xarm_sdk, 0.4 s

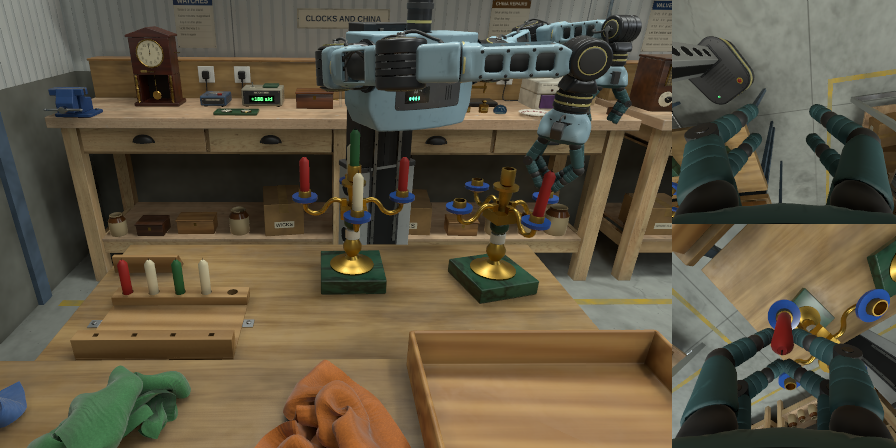R 518 -8 281, -7 -2 -100, -86 -50 7, 13, tips 19 -15 129, 19 14 129, -19 5 127, -19 -5 127. L 262 472 311, 0 0 -100, 57 82 0, 52, tips 19 34 131, 19 -34 131, -19 -34 131, -19 34 131. Base. Camera 1092 -750 574, -81 41 -42, 45 89 1
right.set_servo_cartesian([517.9, -8.3, 281.4, 175.8, 0.9, -60.2])
right.set_gripper_position(97)
right.move_thumb(19.1, -15.3, 129.3)
right.move_index(18.6, 13.7, 129.4)
right.move_middle(-18.6, 4.7, 126.7)
right.move_ring(-18.6, -4.9, 126.6)
left.set_servo_cartesian([261.6, 472.2, 311.0, -179.9, -0.1, 145.1])
left.set_gripper_position(398)
left.move_thumb(18.8, 34.0, 130.7)
left.move_index(18.6, -34.5, 130.7)
left.move_middle(-18.6, -33.7, 130.7)
left.move_ring(-18.6, 34.0, 130.8)
base.move(0.0, 0.0, 0.0)

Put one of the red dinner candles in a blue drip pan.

right.set_servo_cartesian([513.7, -10.6, 271.8, 178.8, 1.0, -60.2])
right.set_gripper_position(0)
right.move_thumb(19.0, 9.8, 116.3)
right.move_index(17.6, -24.3, 102.4)
right.move_middle(-18.6, -23.3, 105.7)
right.move_ring(-18.6, 23.1, 106.4)
left.set_servo_cartesian([261.5, 471.5, 311.4, -179.9, -0.1, 145.1])
left.set_gripper_position(397)
left.move_thumb(18.8, 34.2, 130.7)
left.move_index(18.6, -34.1, 130.7)
left.move_middle(-18.6, -34.2, 130.7)
left.move_ring(-18.6, 34.7, 130.8)
